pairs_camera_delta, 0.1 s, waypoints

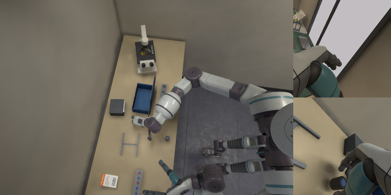R -42 183 1500, 13 7 99, -95 -29 14, 53, tips 22 21 153, 34 95 154, 9 95 155. L 35 361 868, -76 -22 61, 49 -82 31, 119, tips 21 14 152, 30 -130 154, 6 -130 154. Base. Camera 1518, -2 -38 -92

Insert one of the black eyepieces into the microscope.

R: position x=+0 y=+3 z=+13 rotation rx=+0.0 ry=-0.9 rz=+0.2 grip=-10 thumb thumb_x=+0 thumb_y=+6 thumb_z=+0 index index_x=+0 index_y=-4 index_z=+0 middle middle_x=+0 middle_y=-5 middle_z=+0 | L: position x=+0 y=+0 z=+0 rotation rx=+0.3 ry=+0.1 rz=-0.4 | base forward=+0 left=+0 turn_left=+0.0
